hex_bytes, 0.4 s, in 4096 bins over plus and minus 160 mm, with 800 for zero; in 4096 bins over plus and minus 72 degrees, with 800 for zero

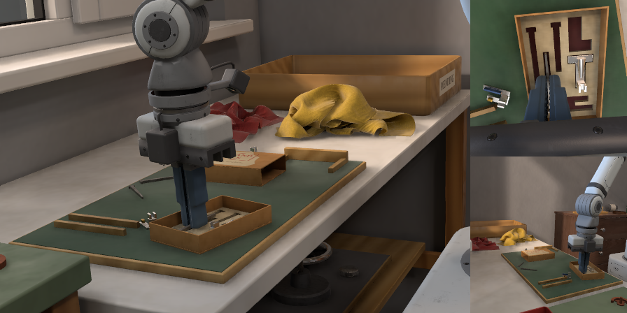R -65 289 873, 4 100 4, 75 0 -66, 3. Camera 321, -1 25 97, 100 6 0

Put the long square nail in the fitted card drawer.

8017FF7DA800800800E53
